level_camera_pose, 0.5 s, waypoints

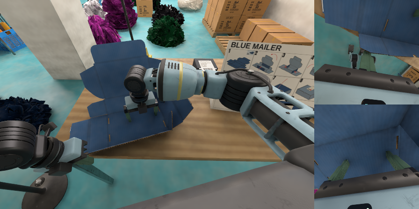R -66 458 319, 0 100 0, 96 0 29, 109. L -225 426 117, 28 95 12, 91 -30 29, 0. Base. Head -13 50. Camera 473, 0 76 65, 100 0 0
R483615330500600500596500529109 L444607279528595512591470529000 B500500500 E500500

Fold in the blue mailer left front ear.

R483620330500600499596500529110 L443607280528595512591470529000 E499500
